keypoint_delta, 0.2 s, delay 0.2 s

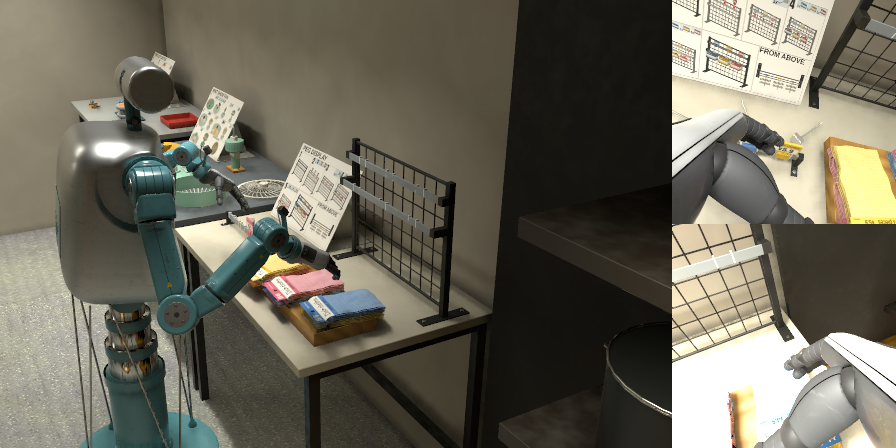R -59 807 1724, -3 67 74, 95 25 -18, 96, tips 15 -12 123, 21 106 124, 4 106 125. L -329 799 2166, 40 60 -69, -59 -41 -70, 96, tips 15 12 123, 21 -106 124, 4 -106 125. Base. Camera 1005, 0 37 93, 100 0 0

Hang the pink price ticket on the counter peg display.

R500501500 L530519539486545528486506507t500488501i500511501m500513500
